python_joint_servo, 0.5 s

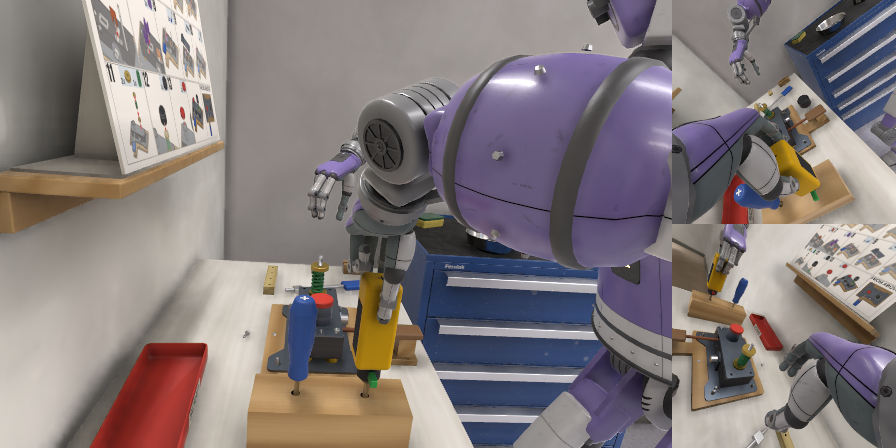R joints 96 95 -85 112 121 -37 -47, 429 -343 194, 15 15 -98, 71 67 21, 60, tips 15 10 124, 24 84 126, 6 84 125, -10 40 66. L joints 102 50 -80 111 104 -63 -36, 424 78 198, 0 1 -100, 4 100 1, 35, tips 15 -22 124, 23 -72 125, 5 -72 125, -10 -41 57. Torso joints 454. Base. Camera 552 501 403, -16 -95 -26, -99 14 9
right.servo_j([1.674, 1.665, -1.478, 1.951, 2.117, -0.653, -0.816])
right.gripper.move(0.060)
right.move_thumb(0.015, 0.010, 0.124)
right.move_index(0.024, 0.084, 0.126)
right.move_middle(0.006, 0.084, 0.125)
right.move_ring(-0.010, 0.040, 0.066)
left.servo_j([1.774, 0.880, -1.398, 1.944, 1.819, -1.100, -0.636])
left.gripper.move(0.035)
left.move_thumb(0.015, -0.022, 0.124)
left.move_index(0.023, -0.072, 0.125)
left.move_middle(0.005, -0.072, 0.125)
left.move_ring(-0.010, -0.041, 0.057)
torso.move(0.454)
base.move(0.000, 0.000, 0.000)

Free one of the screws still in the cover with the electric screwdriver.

right.servo_j([1.676, 1.667, -1.474, 1.953, 2.116, -0.656, -0.813])
right.gripper.move(0.059)
right.move_thumb(0.015, 0.009, 0.124)
right.move_index(0.024, 0.085, 0.126)
left.servo_j([1.893, 0.876, -1.367, 1.950, 1.908, -1.176, -0.584])
left.gripper.move(0.021)
left.move_thumb(0.020, -0.064, 0.106)
left.move_index(0.021, -0.048, 0.118)
left.move_middle(0.005, -0.050, 0.116)
torso.move(0.453)
